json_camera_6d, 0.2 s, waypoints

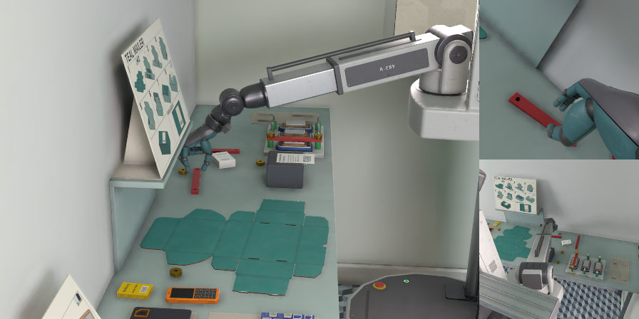R -134 22 2374, 1 93 37, -100 1 -1, 34, tips 15 23 122, 24 72 123, 7 72 123, -9 32 78, -19 32 70. Base. Camera 941, 0 -93 -37
{"arm": {"position": [-0.134, 0.022, 2.374], "rotation": [0.009, 0.367, -0.930, -1.000, 0.008, -0.006], "gripper": 0.034, "thumb": [0.015, 0.023, 0.122], "index": [0.024, 0.072, 0.123], "middle": [0.007, 0.072, 0.123], "ring": [-0.009, 0.032, 0.078], "little": [-0.019, 0.032, 0.070]}, "base": [0.000, 0.000, 0.000]}

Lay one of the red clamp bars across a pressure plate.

{"arm": {"position": [-0.134, 0.042, 2.382], "rotation": [-0.001, 0.366, -0.930, -1.000, 0.002, 0.002], "gripper": 0.034, "thumb": [0.015, 0.023, 0.122], "index": [0.024, 0.072, 0.123], "middle": [0.007, 0.072, 0.123], "ring": [-0.008, 0.031, 0.077], "little": [-0.018, 0.032, 0.070]}, "base": [0.000, 0.000, 0.000]}
